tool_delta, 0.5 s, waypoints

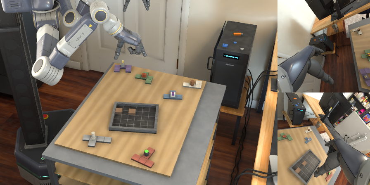R -34 810 1270, 0 100 0, 99 0 17, 72, tips 15 -12 123, 16 105 124, 6 44 79, -10 39 70, -22 39 64. L -16 835 1749, 0 100 0, -99 0 -17, 96, tips 15 12 123, 21 -106 124, 4 -106 125, -13 -107 122, -28 -104 102. Base. Camera 1130, 0 62 79, 100 0 0

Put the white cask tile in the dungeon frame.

R515533520500500500473t500519501i500480501m500500496r500501496l501500496 L500499501500500500500 B500499500
